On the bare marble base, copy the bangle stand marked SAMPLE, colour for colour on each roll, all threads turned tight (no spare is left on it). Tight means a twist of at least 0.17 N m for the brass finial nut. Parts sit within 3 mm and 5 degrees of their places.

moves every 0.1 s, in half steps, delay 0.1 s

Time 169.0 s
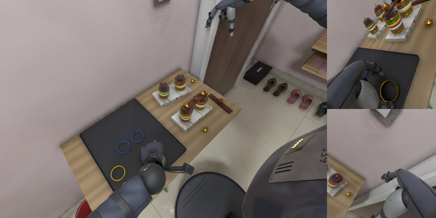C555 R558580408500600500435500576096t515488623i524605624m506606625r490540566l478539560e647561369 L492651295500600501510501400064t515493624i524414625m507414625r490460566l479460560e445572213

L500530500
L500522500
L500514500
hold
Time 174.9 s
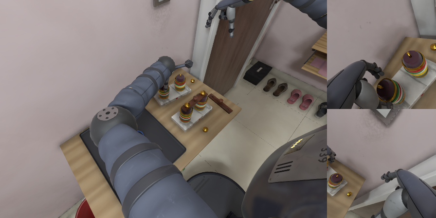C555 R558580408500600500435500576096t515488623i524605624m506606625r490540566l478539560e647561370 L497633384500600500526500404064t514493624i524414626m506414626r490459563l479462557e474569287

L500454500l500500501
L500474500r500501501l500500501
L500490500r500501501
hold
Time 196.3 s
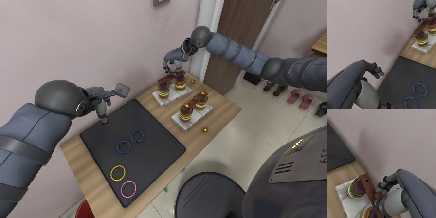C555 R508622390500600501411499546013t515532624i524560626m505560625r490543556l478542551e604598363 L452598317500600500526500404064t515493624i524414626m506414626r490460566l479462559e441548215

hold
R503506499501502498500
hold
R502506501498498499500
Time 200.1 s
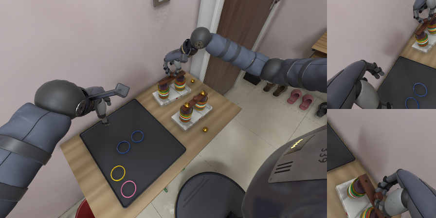C555 R509623390500600501412500548013t515532624i524560625m507560625r490543556l478542551e604599363 L452598317500600500526500404064t515493624i524414626m506414626r490460566l479462559e441548215

hold
R500504500
R500508500
R500508500
R498504499
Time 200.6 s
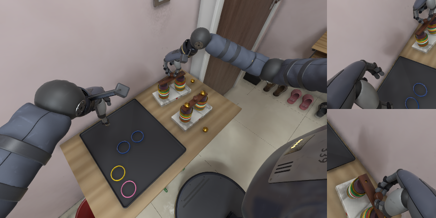C555 R508623390500600501412500548013t515532624i524560625m507560625r490543556l478542551e604599362 L452598317500600500526500404064t515493624i524414626m506414626r490460566l479462559e441548215

R499502497
R501502498
R501502498t505519493m499493497
R501502498
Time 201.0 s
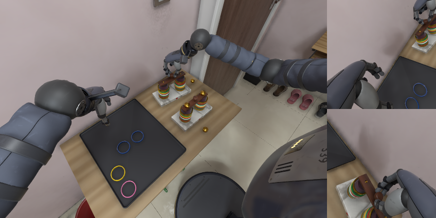C555 R509624390500600501412500548013t515532624i524560625m507560625r490543556l478542551e605599362 L452598317500600500526500404064t515493624i524414626m506414626r490460566l479462559e441548215

R502502501
hold
R501504503
hold
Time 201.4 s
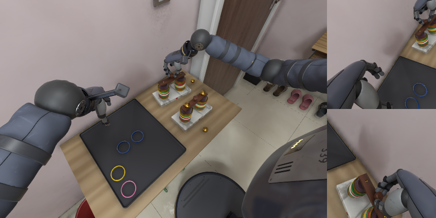C555 R509624390500600501412500547013t515533624i525560625m506560625r490543556l478542551e605600362 L452598317500600500526500404064t515493624i524414626m506414626r490460566l479462559e441548215

R499504502
R497502501
R498504499
R499506497
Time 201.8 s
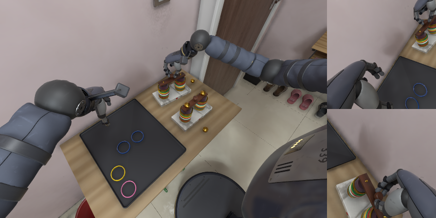C555 R509625390500600500412500548013t515532624i524560625m506560625r490543556l478542551e605600362 L452598317500600500526500404064t515493624i524414626m506414626r490460566l479462559e441548215

R500508500
R500506500
R500504500
hold
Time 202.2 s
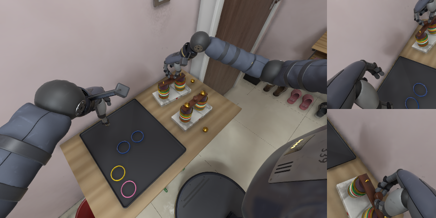C555 R509627390500600501412500547013t515532624i524560625m506560625r490543556l478542551e605600362 L452598317500600500526500404064t515493624i524414626m506414626r490460566l479462559e441548215

hold
Rt502509498i498494498m500496499
Rt500501500i500499500m500500501
Rt500499500i500502500m500502500
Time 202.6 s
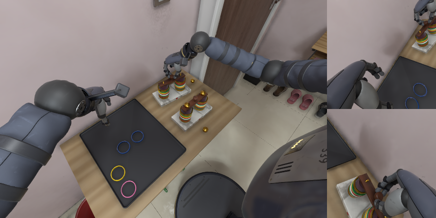C555 R509627390500600501412500547013t515532624i524560625m506560625r490543556l478542551e605600361 L452598317500600500526500404064t515493624i524414626m506414626r490460566l479462559e441548215

Rt500498500i500503500m500503500
Rt500497499i500504499m500504499
Rt500492500i500509500m500509500r500499502l500499501
Rt500490500i500511500m500510500r501496503l501497503
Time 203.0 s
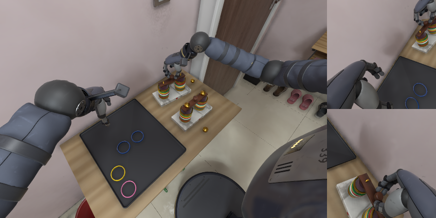C555 R509627390500600501412500548020t515528624i524564625m506564625r490543556l478542551e605600361 L452598317500600500526500404064t515493624i524414626m506414626r490460566l479462559e441548215

Rt500493500r500499505l500499504
Ri499504500r500499504l500499503
Rm501502500r500501505l500501504
R501488498500498500500r500499505l501499504
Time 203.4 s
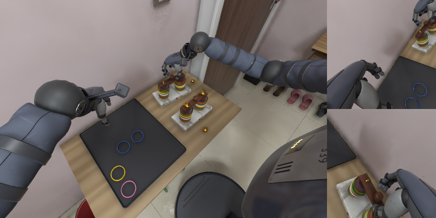C555 R509627390500600501412500548038t515521624i524573625m506573625r490541561l478540555e605600361 L452598317500600500526500404064t515493624i524414626m506414626r490460566l479462559e441548215

R502468494l501499504
R514452478500494500500r500500502
R533450449500488500500r500500501
R548456429500484500500
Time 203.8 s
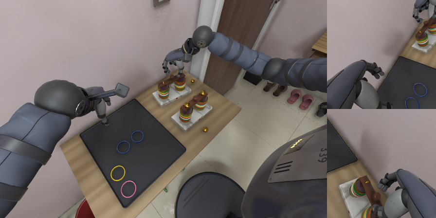C555 R511619387500600501410500544039t514520624i524574625m507574625r490540565l479539559e606599363 L452598317500600500526500404064t515493624i524414626m506414626r490460566l479462559e441548215

R553464423498480499500
R553474418498480499500
R553482416498480499500
R553490416498478499500
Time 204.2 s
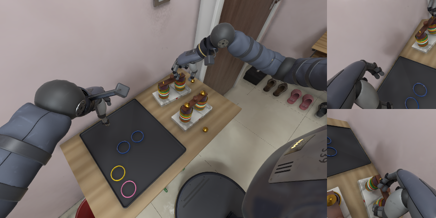C555 R522612369500600501405499531039t515520624i524574625m507574625r490540566l479539559e616598363 L452598317500600500526500404064t515493624i524414626m506414626r490460566l479462559e441548215

R554496414498478499500
R556508415498480499500
R554524419498480499500
R547544427498482499500
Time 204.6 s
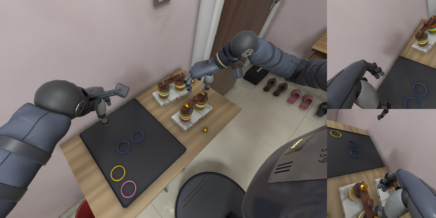C555 R534613351499600501401499516039t515520624i524574625m507574625r490540566l479539559e628599360 L452598317500600500526500404064t515493624i524414626m506414626r490460566l479462559e441548215

R541562435498484499500
R534578445498486499500
R527586457500488500500
R521590466500492500500
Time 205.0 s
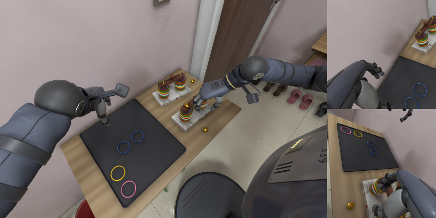C555 R542627337500600500400500504039t515520624i524574625m507574625r490540566l479539559e641601353 L452598317500600500526500404064t515493624i524414626m506414626r490460566l479462559e441548215

R519592471500494500500
R514580478500494500500
R510558487
R506534492500498500500
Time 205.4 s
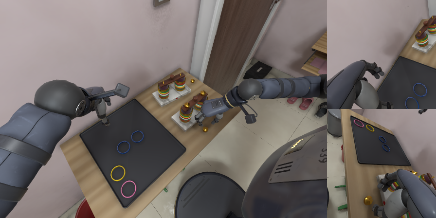C555 R546645332500600500400500500039t515520624i524574625m507574625r490540566l479539559e649603345 L452598317500600500526500404064t515493624i524414626m506414626r490460566l479462559e441548215

hold
R500502500
hold
hold
R500512500
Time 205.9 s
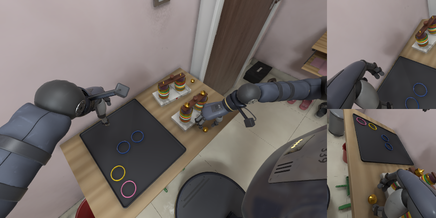C555 R546648331500600500400500499039t515520624i524574625m507574625r490540566l479539559e650604343 L452598317500600500526500404064t515493624i524414626m506414626r490460566l479462559e441548215

R500524500
R500532500
R500532500
R500528500
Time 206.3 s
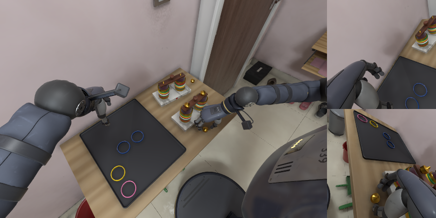C555 R546654331500600500400500499039t515520624i524574625m507574625r490540566l479539559e650605342 L452598317500600500526500404064t515493624i524414626m506414626r490460566l479462559e441548215

R500520500
hold
hold
R500500500
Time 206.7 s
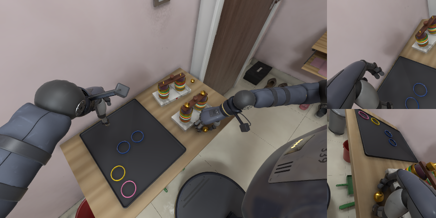C555 R546657331500600500400500499039t515520624i524574625m507574625r490540566l479539559e650606341 L452598317500600500526500404064t515493624i524414626m506414626r490460566l479462559e441548215

hold
Rt500503501i500496500m500496500
Rt500504501i500495500m500495500
Ri500495500m500495500
Rt500505500i500495500m500495500
Rt500506500i500495500m500495500
Ri500495500m500495500
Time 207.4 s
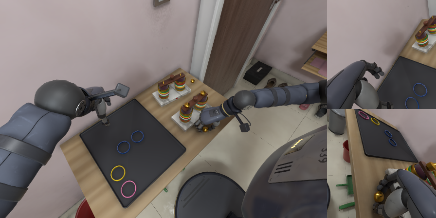C555 R546657331500600500400500499030t515524625i524568625m507569625r490540566l479539559e650606341 L452598317500600500526500404064t515493624i524414626m506414626r490460566l479462559e441548215

Rt500505500i500495500m500495500
Rt500505500i500495500m500495500
Rt500500499i500499500m500495500
Rt501506498i499497499m500498499
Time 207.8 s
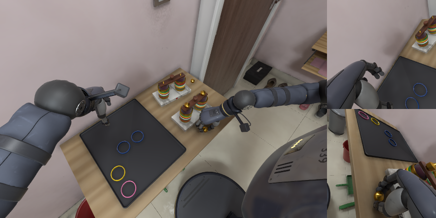C555 R546657331500600500400500499019t515529625i524563626m507562626r490540566l479539559e650606341 L452598317500600500526500404064t515493624i524414626m506414626r490460566l479462559e441548215

Rt501512496i499495498m499496497r500500497l500501498
Rt501513497m499497498l501500497
R500496500r500500497
R500476500r500500497l501501498
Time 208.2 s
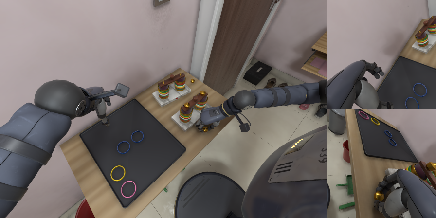C555 R546657331500600500400500499017t515530624i524563626m506562625r490540563l479539557e650606341 L452598317500600500526500404064t515493624i524414626m506414626r490460566l479462559e441548215

R498452499i499494498m500496498r500500497l501500498
R497430501l500500498
R499414502r500500497l500500498
R496402505500498500500
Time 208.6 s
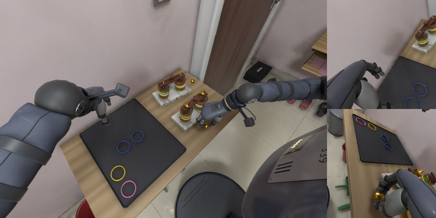C555 R546645331500600500400500499017t515530624i524563625m506562625r490540560l479539555e649604344 L452598317500600500526500404064t515493624i524414626m506414626r490460566l479462559e441548215

R490396509500494500500t501511497i499493498r500501497l500501498
R473404528499486497500t501513496m500495498l500501498
R453420547499478497500t501514496i499492498m500494498
R436444564500470500500r499501499l500501499
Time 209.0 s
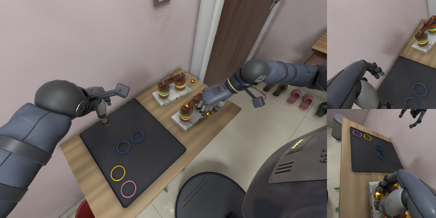C555 R542624336500600500400500492017t515531624i524563625m506562625r490541557l479541552e642600353 L452598317500600500526500404064t515493624i524414626m506414626r490460566l479462559e441548215

R428464571500466500500t500512497m500495498l500501499
R424480576498464499500t500514496m500494498r500501499
R421490577499462502500r500501499
R421496577499462502500t501514496r500502499
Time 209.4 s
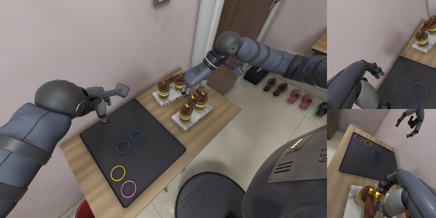C555 R528617349501600500405501469017t514530624i524563625m506562625r490542557l478542551e624596363 L452598317500600500526500404064t515493624i524414626m506414626r490460566l479462559e441548215

R422500580502462501500
R422504580502462501500
R423506578502464501500
R430510572502468501500
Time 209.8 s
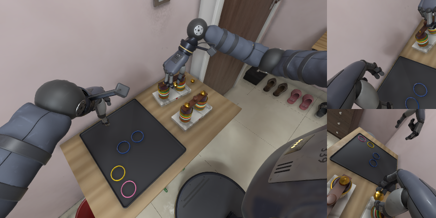C555 R509617369500600499420500440017t514531624i524563625m506562625r490543556l478542551e602592367 L452598317500600500526500404064t515493624i524414626m506414626r490460566l479462559e441548215

R437514566502470501500
R449520552502474501500
R465526537502482501500
R482524523502492501500
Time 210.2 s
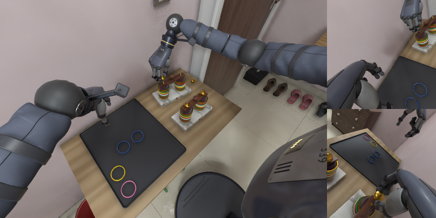C555 R495621381500600499435499424017t514531624i524563625m506562625r490543556l478542551e579582366 L452598317500600500526500404064t515493624i524414626m506414626r490460566l479462559e441548215

hold
Rt502512497i499493498m500495498
Rt502510497i499494498m500496498
hold
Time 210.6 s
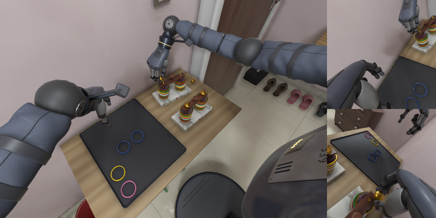C555 R494623383500600500436500423017t515530624i524563625m507562625r490543556l478542551e574580365 L452598317500600500526500404064t515493624i524414626m506414626r490460566l479462559e441548215

R506504501
R519508502
R523510503
R514508502
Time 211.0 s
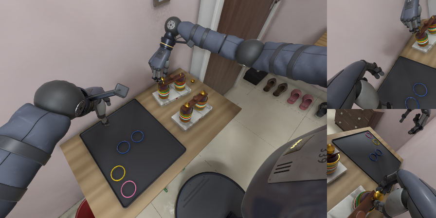C555 R497624384500600500436500423017t515530624i524563625m507561625r490543556l478542551e576581365 L452598317500600500526500404064t515493624i524414626m506414626r490460566l479462559e441548215

R504510500
R500510500
R500508500
hold
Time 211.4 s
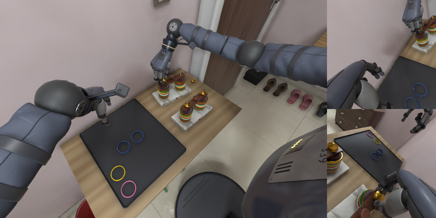C555 R498626384500600500436500423017t515530624i524562625m507561625r490543556l478542551e577582366 L452598317500600500526500404064t515493624i524414626m506414626r490460566l479462559e441548215

Rt501513497i499494498
Rt501514496i499493498m499496499
Rt501515496
hold
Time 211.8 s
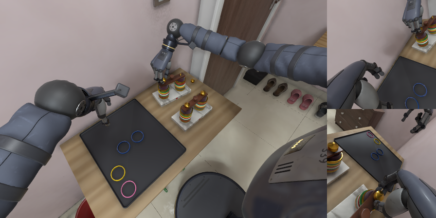C555 R498626384500600500436500423017t515530624i524562625m506561625r490543556l478542551e578583365 L452598317500600500526500404064t515493624i524414626m506414626r490460566l479462559e441548215

R498504499m500495498
Ri498492498
hold
R501500498t500509498i499494498m500497499
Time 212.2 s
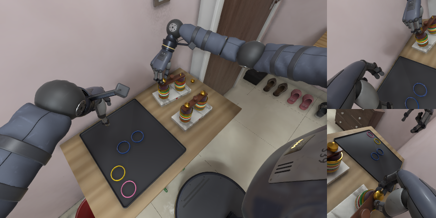C555 R498627384500600500436500423016t515531624i524563625m506561625r490543556l478542551e577583365 L452598317500600500526500404064t515493624i524414626m506414626r490460566l479462559e441548215

R503498499
hold
R504498502
hold
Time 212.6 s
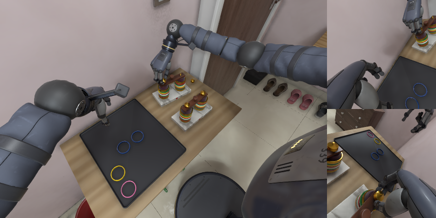C555 R498627384500600500436500423017t514530624i524563625m506562625r490543556l478542551e578583365 L452598317500600500526500404064t515493624i524414626m506414626r490460566l479462559e441548215

R501500503
Rt502511497i499493498m500495498
R501500503t502510497m500496498
R499500502
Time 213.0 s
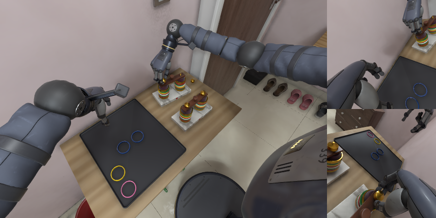C555 R498627384500600500436500423017t514531624i524563625m506562625r490543556l478542551e577583365 L452598317500600500526500404064t515493624i524414626m506414626r490460566l479462559e441548215

Rt501510497m500495498
R498498499t501509498m500496499
R499498497
hold
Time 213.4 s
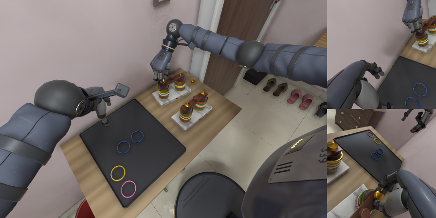C555 R497627384500600500436500423017t515531624i524563625m506562625r490543556l478542551e577583365 L452598317500600500526500404064t515493624i524414626m506414626r490460566l479462559e441548215

R503500499
hold
hold
R502500501
